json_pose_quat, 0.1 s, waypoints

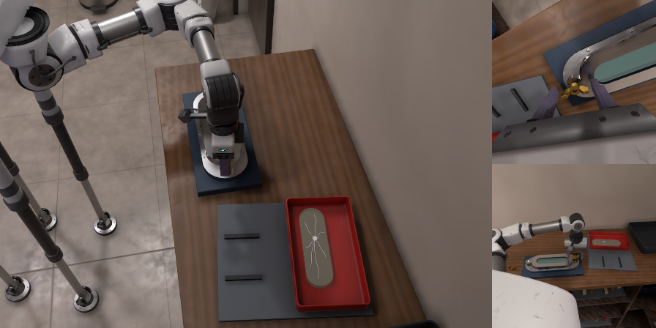R 697 -120 83, 0 0 -100, -12 99 0, 62. Camera 813 -803 990, -6 60 -80, 99 10 1
{"arm": {"position": [0.697, -0.120, 0.083], "rotation": [0.001, -0.058, 0.998, 0.002], "gripper": 0.062}}

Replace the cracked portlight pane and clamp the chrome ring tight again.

{"arm": {"position": [0.691, -0.137, 0.090], "rotation": [0.001, -0.061, 0.998, 0.002]}}
